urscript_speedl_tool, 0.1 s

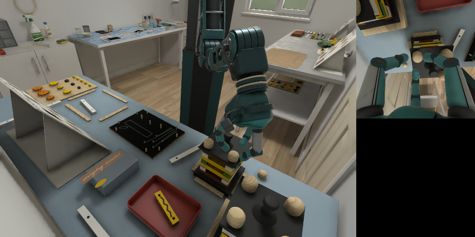R 161 326 333, 0 100 0, -27 0 96, 37, tips 0 -27 152, 23 14 152, -23 13 152. Base. Camera 501, 2 58 81, 100 -3 0

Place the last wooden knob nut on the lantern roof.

speedl(in_tool([-0.113, -0.152, 0.020, 0.05, 0.00, -0.45]), a=5)
rq_move(190)
set_thumb([0.000, 0.000, 0.000])
set_index([0.000, 0.000, 0.000])
set_middle([0.000, 0.000, 0.000])
set_base([0.000, 0.000, 0.00])
